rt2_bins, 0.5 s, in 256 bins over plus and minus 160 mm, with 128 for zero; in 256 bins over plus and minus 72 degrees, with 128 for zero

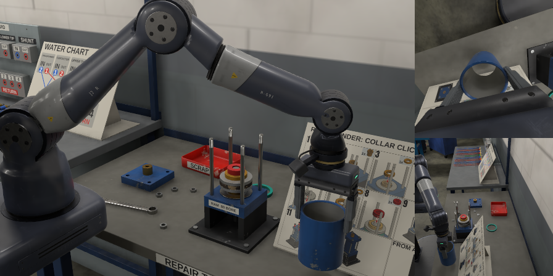R 318 -538 150, 0 0 -100, -1 100 0, 90. Base. Camera -528 -850 665, 77 53 -36, 57 -82 -2

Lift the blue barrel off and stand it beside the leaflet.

0 127 127 86 128 128 128 80 128 128 128
